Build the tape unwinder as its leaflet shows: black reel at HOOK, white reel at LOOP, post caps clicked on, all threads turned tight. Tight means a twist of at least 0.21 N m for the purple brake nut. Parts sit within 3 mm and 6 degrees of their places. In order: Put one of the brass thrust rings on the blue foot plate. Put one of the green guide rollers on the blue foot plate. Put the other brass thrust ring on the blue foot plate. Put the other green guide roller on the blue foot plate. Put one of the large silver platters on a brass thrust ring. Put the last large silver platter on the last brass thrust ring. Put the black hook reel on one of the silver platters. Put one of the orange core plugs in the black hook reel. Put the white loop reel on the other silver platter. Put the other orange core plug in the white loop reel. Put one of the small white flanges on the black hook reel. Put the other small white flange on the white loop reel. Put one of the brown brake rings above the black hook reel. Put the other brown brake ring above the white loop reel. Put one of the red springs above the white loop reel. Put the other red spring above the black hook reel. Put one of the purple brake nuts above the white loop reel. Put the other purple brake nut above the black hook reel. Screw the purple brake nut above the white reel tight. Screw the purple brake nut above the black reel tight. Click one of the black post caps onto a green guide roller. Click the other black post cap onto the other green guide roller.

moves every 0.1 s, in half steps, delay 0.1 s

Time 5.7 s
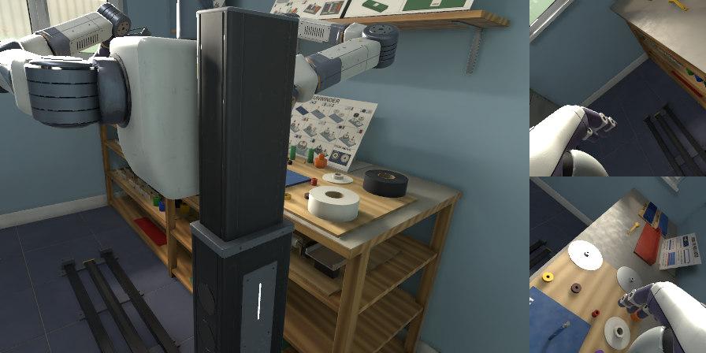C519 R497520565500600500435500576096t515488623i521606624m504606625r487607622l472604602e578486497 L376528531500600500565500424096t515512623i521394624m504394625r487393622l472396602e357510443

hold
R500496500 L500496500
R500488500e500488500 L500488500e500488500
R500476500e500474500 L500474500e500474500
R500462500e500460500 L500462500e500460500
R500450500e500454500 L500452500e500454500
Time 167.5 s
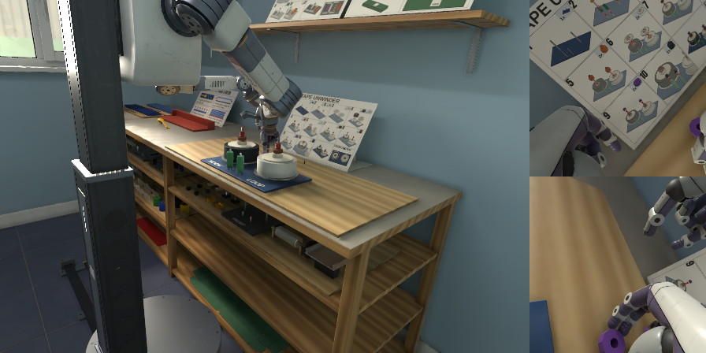C519 R504595601500600500508500600030t515524624i524570625m506570625r490540566l479539560e513524498 L502573633502600495408500460025t515481624i515425625m506456574r490460566l478461559e401525601

Rt500498500i500497500m500496500
R498498499i500496500m500501500
R498490499t500506499i500499500m500498499
R500476496t501515497i499496499m500494498r500500497l500500498
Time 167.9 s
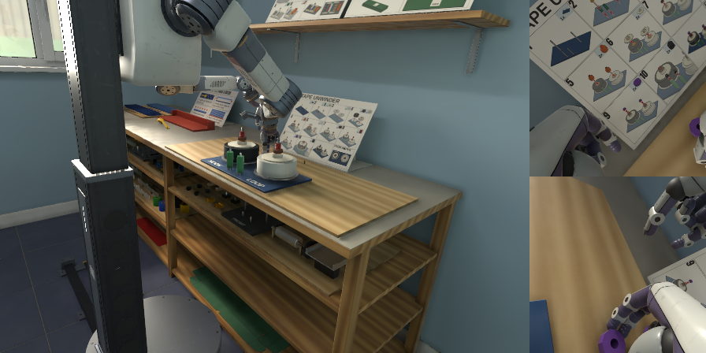C519 R504595601500600500508500600028t515523624i524566625m506566625r490540566l479539559e513525498 L502573633502600495408500460025t515481624i515425625m506456574r490460566l478461559e401525601

R504454484500498500500t501516497m500493498
R506436467500496500500t501513497i499494498r500500497l500500497e552482464
R511434440500494500500t501514497i499492498m499491497r500500497e566482442
R514438417500492500500t501516496i499491498m499490497r500500497l501500498 L502500496
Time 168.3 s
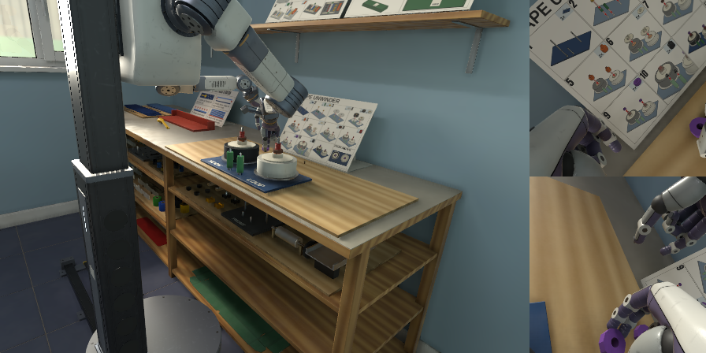C519 R505587598500600500507500600024t515527624i523566625m507566625r490540563l479539557e518523494 L502574633502600495408500460025t515481624i515425625m506456574r490460566l478461559e401525601

R514444404499490502500t502518495m499489496r500500497l501501498 L507502490
R516444400499488502500t502520494i499491497r500500497l500501498 L516504479
R515446402499488502500m500490496l500500498 L530508459502498501500
R516448400497488501500r500501498l500500498 L545514440504498502500
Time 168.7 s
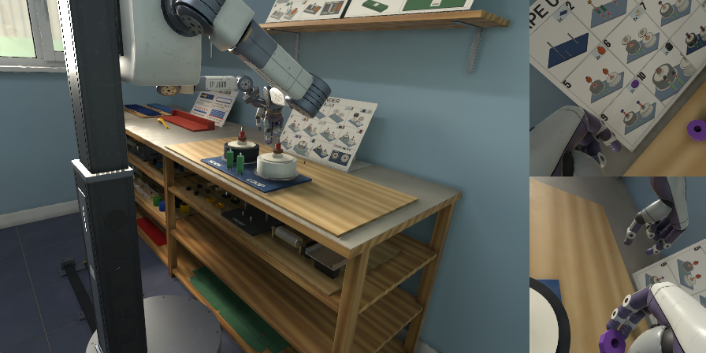C519 R508574578500600500500500600023t515527624i524565625m506565625r490540559l479540554e534519472 L504574630502600495409500460025t515481624i515425625m506456574r490460566l478461559e403526599

R514448399497488501500 L557520424504496502500
R517446398497486501500e543460408 L559522420505496503500
R517446398499486502500t501520494r499501499l500501499e538454405 L553528428
R516448400499488502500e532452404 L543530443504498500500
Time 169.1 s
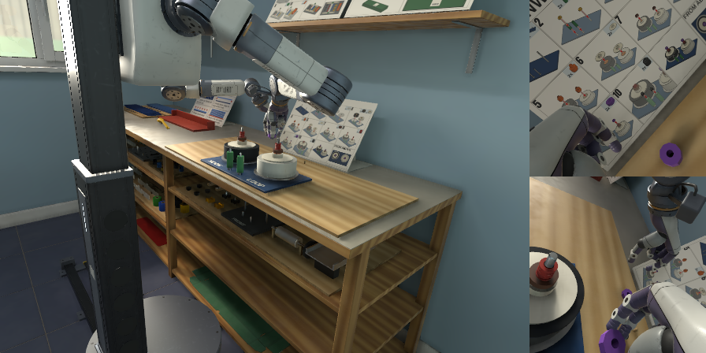C519 R511564559500600500491500600023t515527624i524565625m506565625r490541558l479540552e542512454 L515578616501600498410500457025t515481624i515425625m506456574r490460566l478461559e412531593

R514450399499490502500 L526532466
R513456401498490499500i499492498r500501499l500501499 L511528483
R513474410498490499500 L502516496502500501500
R511494427499492502500
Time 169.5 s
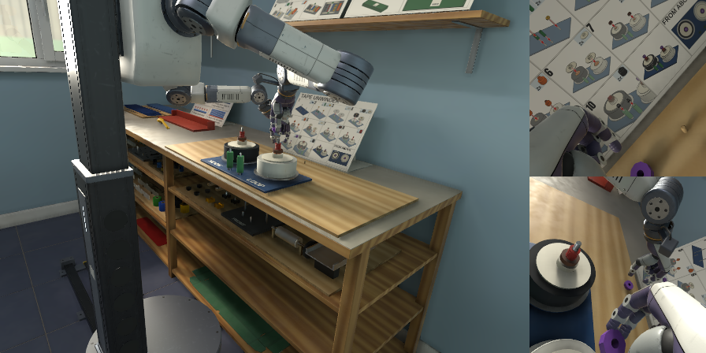C519 R513555541500600500485500599023t515527624i524565625m506565625r490542557l478541552e545506440 L520583610501600499410500457025t515481624i515425625m506456574r490460566l478461559e415533590

R508512454
R505520478499498502500
R501516494
R500508500
